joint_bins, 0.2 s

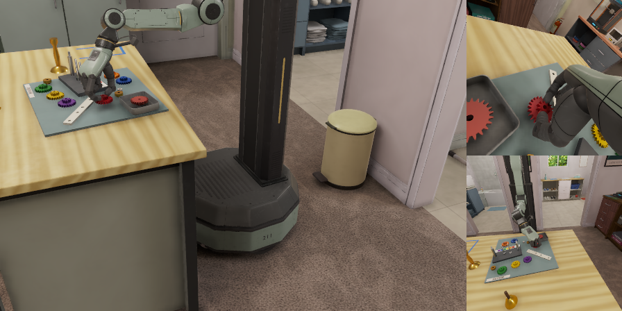R joints 2 3 92 25 -66 -37, 566 81 777, -4 6 -100, 85 53 0, 11, tips 23 34 129, 24 76 131, 8 52 77, -14 50 70. Torso joints 705. Base. Camera 823 1520 1418, -40 -75 -52, -89 45 2

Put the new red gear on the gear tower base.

135 132 147 132 102 124 0 128 128 128 128 128 128 128 130 127 128 129 127 128 128 128 128
